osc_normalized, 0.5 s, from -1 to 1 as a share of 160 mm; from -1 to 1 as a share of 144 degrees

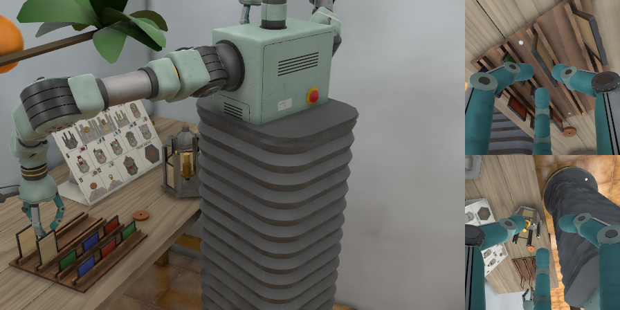R 342 -236 509, 0 0 -100, -95 32 0, 44, tips 0 -30 147, 26 15 147, -26 15 146. L 271 561 126, 0 0 -100, 92 38 0, 25, tips 0 21 146, 18 -10 147, -18 -11 146. Base. Camera -863 939 854, 67 -61 -43, -67 -74 1

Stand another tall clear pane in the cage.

[0.000, 0.000, 0.000, 0.000, 0.000, 0.000, 0.38, 0.000, 0.000, 0.000, 0.000, 0.000, 0.000, 0.000, 0.000, 0.000, -0.002, -0.007, -0.108, -0.001, 0.000, 0.000, 0.70, 0.000, -0.019, 0.000, -0.023, 0.014, 0.000, 0.020, 0.012, 0.000, 0.000, 0.000, 0.000]
